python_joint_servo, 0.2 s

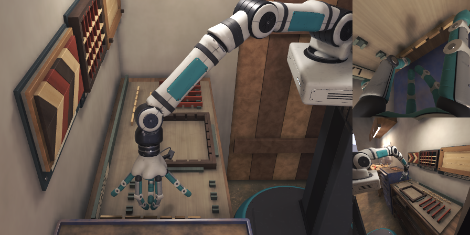R joints -36 69 58 25 44 -75, 611 492 94, -3 34 -94, -8 94 34, 17, tips 0 -17 147, 110 -35 132, 10 14 147, -10 13 147, -110 -35 132. Torso joints 773. Base. Camera 463 1218 881, 8 -83 -56, -100 -9 -1
arm.servo_j([-0.628, 1.210, 1.016, 0.433, 0.775, -1.315])
arm.gripper.move(0.017)
arm.move_thumb(0.000, -0.017, 0.147)
arm.move_index(0.110, -0.035, 0.132)
arm.move_middle(0.010, 0.014, 0.147)
arm.move_ring(-0.010, 0.013, 0.147)
arm.move_little(-0.110, -0.035, 0.132)
torso.move(0.773)
base.move(0.000, 0.000, 0.000)

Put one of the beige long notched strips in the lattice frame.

arm.servo_j([-0.628, 1.206, 1.019, 0.433, 0.777, -1.315])
arm.gripper.move(0.018)
arm.move_index(0.114, -0.037, 0.128)
arm.move_little(-0.114, -0.037, 0.128)
torso.move(0.751)
